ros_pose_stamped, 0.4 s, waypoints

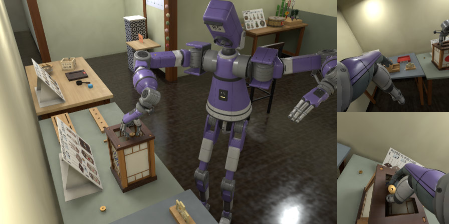R 537 -284 313, -1 0 -100, 58 -82 -1, 32, tips 14 22 124, 24 69 125, 7 69 125, -10 42 58. L 288 401 489, 17 -38 -91, -95 20 -26, 96, tips 15 12 123, 21 -106 124, 4 -106 125, -13 -107 122. Base. Camera 1410 439 1095, -74 -44 -51, -50 87 -2
right_pose: {position: {x: 0.5368, y: -0.2837, z: 0.3133}, orientation: {x: -0.953, y: -0.302, z: 0.003, w: 0.003}}
right_gripper: {position: 0.0322}
right_thumb: {thumb_x: 0.0141, thumb_y: 0.0218, thumb_z: 0.1244}
right_index: {index_x: 0.0240, index_y: 0.0692, index_z: 0.1253}
right_middle: {middle_x: 0.0067, middle_y: 0.0687, middle_z: 0.1246}
right_ring: {ring_x: -0.0100, ring_y: 0.0416, ring_z: 0.0584}
left_pose: {position: {x: 0.2877, y: 0.4006, z: 0.4895}, orientation: {x: 0.598, y: -0.772, z: 0.208, w: 0.052}}
left_gripper: {position: 0.0960}
left_thumb: {thumb_x: 0.0151, thumb_y: 0.0121, thumb_z: 0.1231}
left_index: {index_x: 0.0211, index_y: -0.1057, index_z: 0.1242}
left_middle: {middle_x: 0.0040, middle_y: -0.1062, middle_z: 0.1253}
left_ring: {ring_x: -0.0125, ring_y: -0.1069, ring_z: 0.1215}
base: {forward: 0.0000, left: 0.0000, turn_left: 0.000}

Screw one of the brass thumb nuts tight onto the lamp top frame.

right_pose: {position: {x: 0.5369, y: -0.2831, z: 0.3129}, orientation: {x: -0.732, y: -0.682, z: -0.001, w: 0.004}}
right_gripper: {position: 0.0316}
right_thumb: {thumb_x: 0.0151, thumb_y: 0.0238, thumb_z: 0.1244}
right_index: {index_x: 0.0240, index_y: 0.0701, index_z: 0.1251}
right_middle: {middle_x: 0.0066, middle_y: 0.0702, middle_z: 0.1243}
right_ring: {ring_x: -0.0100, ring_y: 0.0405, ring_z: 0.0663}
left_pose: {position: {x: 0.2878, y: 0.4006, z: 0.4898}, orientation: {x: 0.599, y: -0.772, z: 0.208, w: 0.052}}
